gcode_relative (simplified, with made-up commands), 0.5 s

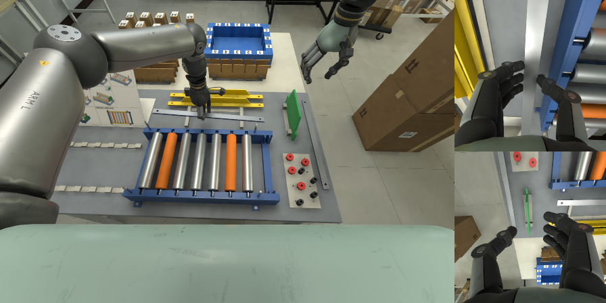R 607 -283 317, 0 0 -100, 0 100 0, 45, tips 0 -32 145, 23 31 146, 0 31 146, -23 31 146. L 640 103 99, 0 0 -100, -100 4 0, 19, tips 0 19 145, 23 -17 147, 0 -17 147, -23 -17 146. Base. Head 0 60. Camera 124 -1 679, 50 0 -87, 0 -100 0

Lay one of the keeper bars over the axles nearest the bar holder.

T1 G91 G1 X-0.3 Y-0.2 Z0.1 A0.0 B0.0 C0.0 S45.4
T2 G91 G1 X-47.3 Y20.7 Z61.6 A-1.0 B1.9 C-0.1 S3.7
T2 M100 (thumb) 0.0 1.6 0.9
T2 M100 (index) 0.0 -1.1 0.4
